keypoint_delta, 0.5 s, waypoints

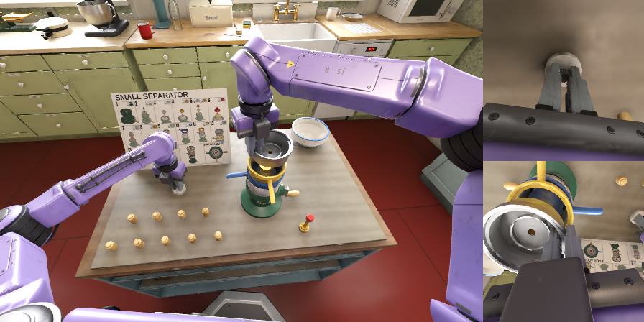R 32 355 343, 3 100 2, -94 3 -35, 10. L -238 602 390, 0 100 0, 99 0 -17, 13. Base. Camera 642, 0 76 65, 100 0 0

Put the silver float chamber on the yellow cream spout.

R493510489491501495509500502 L500500500496500501505500500 B500500500
